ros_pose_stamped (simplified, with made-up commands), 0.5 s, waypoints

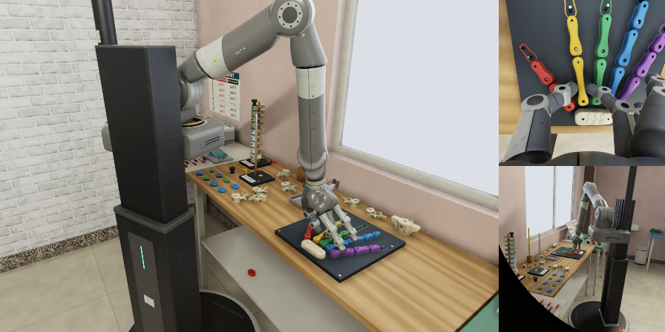R 241 -421 45, 15 -13 -98, -39 -92 7, 14, tips 0 -20 176, 30 113 166, 0 18 178, -30 114 166. Base. Camera -665 -705 644, 78 50 -37, 54 -84 0
pose: {position: {x: 0.2408, y: -0.4212, z: 0.0450}, orientation: {x: 0.975, y: -0.197, z: 0.087, w: 0.052}}
gripper: {position: 0.0142}
thumb: {thumb_x: 0.0000, thumb_y: -0.0197, thumb_z: 0.1757}
index: {index_x: 0.0303, index_y: 0.1134, index_z: 0.1656}
middle: {middle_x: 0.0000, middle_y: 0.0179, middle_z: 0.1781}
ring: {ring_x: -0.0303, ring_y: 0.1137, ring_z: 0.1658}
base: {forward: 0.0000, left: 0.0000, turn_left: 0.000}

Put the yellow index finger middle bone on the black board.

pose: {position: {x: 0.3280, y: -0.2592, z: 0.0930}, orientation: {x: 0.980, y: -0.137, z: -0.144, w: -0.001}}
gripper: {position: 0.0215}
thumb: {thumb_x: 0.0000, thumb_y: -0.0234, thumb_z: 0.1757}
index: {index_x: 0.0303, index_y: 0.1250, index_z: 0.1564}
middle: {middle_x: 0.0000, middle_y: 0.0215, middle_z: 0.1781}
ring: {ring_x: -0.0303, ring_y: 0.1244, ring_z: 0.1570}
